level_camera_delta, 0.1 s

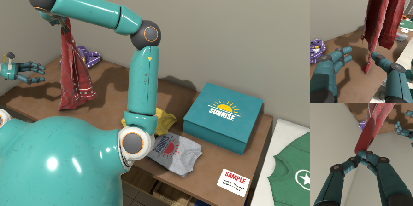R -319 432 908, -12 61 79, -84 36 -41, 0, tips 0 -6 145, 12 -1 145, -12 5 148. L -475 706 942, 90 35 26, 28 0 -96, 45, tips 0 32 146, 12 -31 147, -12 -31 147. Base. Camera 897, 0 68 74, 100 0 0

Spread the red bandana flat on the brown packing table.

R500500500500500500501t500513494i500494497m500488494 L508503502500500500501t500500500i500500500m500500500 B500500500
